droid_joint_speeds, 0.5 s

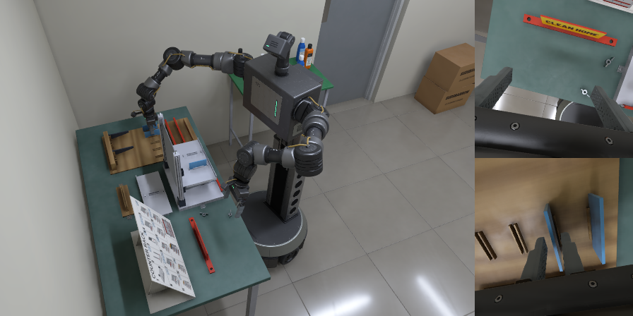R joints 88 55 -125 71 -54 10 -55, 506 -555 903, 0 0 -100, -26 -97 0, 21. L joints 112 41 -117 115 -67 -7 -31, 545 289 1108, 31 0 -95, -22 -97 -7, 110. Torso joints 860. Base. Camera 1158 1082 2428, -44 -55 -72, -80 60 3

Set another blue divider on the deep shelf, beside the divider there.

[-0.02, 0.00, 0.00, 0.00, 0.04, -0.01, 0.00, 1.00, 0.00, 0.00, 0.00, 0.00, 0.00, 0.00, 0.00, 0.00, -0.001, 0.000, 0.000, 0.000]
